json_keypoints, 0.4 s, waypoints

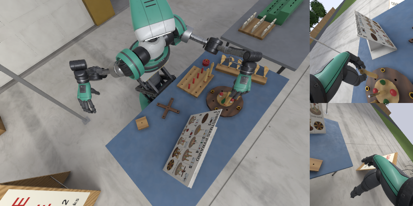R 111 -508 1075, 0 0 -100, 67 -74 0, 96, tips 15 -12 123, 21 106 124, 4 106 125, -13 107 122, -28 104 102. L 634 84 984, -1 0 -100, -45 89 0, 14, tips 15 -30 124, 24 -59 125, 6 -59 125, -10 -43 56, -22 -42 51. Base. Camera 686 -471 1744, -41 24 -88, 70 70 -13
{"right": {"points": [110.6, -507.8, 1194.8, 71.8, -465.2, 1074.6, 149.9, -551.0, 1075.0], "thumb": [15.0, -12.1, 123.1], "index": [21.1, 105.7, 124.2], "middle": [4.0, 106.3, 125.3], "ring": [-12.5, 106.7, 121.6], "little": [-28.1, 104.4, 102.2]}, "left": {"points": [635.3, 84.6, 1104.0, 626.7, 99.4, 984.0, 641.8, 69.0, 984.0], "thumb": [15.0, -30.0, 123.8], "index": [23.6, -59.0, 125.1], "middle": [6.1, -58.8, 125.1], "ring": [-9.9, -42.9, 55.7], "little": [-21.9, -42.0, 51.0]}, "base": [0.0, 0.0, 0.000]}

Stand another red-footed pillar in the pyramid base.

{"right": {"points": [110.7, -507.8, 1194.8, 71.8, -465.1, 1074.6, 149.9, -550.9, 1074.9], "thumb": [14.9, -12.0, 123.1], "index": [21.1, 105.6, 124.3], "ring": [-12.6, 106.7, 121.6]}, "left": {"points": [660.6, 93.7, 1068.7, 656.0, 101.4, 948.6, 666.0, 84.1, 948.8], "thumb": [15.9, -39.6, 121.1], "index": [22.7, -54.1, 124.2], "middle": [5.9, -53.9, 123.2], "ring": [-10.0, -43.1, 55.4], "little": [-21.6, -42.0, 51.0]}, "base": [0.0, 0.1, 0.000]}
